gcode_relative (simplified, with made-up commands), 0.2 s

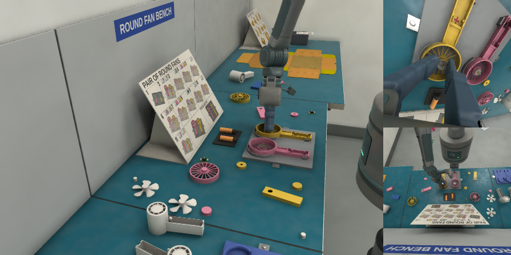R 474 -72 39, -9 28 -96, -21 93 29, 20. Base. Camera 203 977 594, 43 -77 -46, -88 -47 -3

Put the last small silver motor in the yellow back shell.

G91 G1 X-0.7 Y-0.1 Z-1.6 A0.0 B0.0 C0.0 S13.7
